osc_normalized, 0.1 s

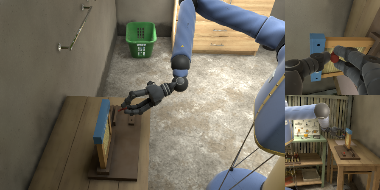R 746 218 235, 78 55 -29, -23 -17 -96, 5, tips 0 -14 176, 15 12 178, -15 14 178. Base. Camera 417 983 1023, 24 -72 -65, -95 -32 0

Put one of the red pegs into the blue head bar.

[-0.003, 0.022, 0.031, 0.036, -0.065, -0.106, 1.00, 0.000, 0.000, 0.000, 0.000, 0.000, 0.000, 0.000, 0.000, 0.000, 0.000, 0.000, 0.000]
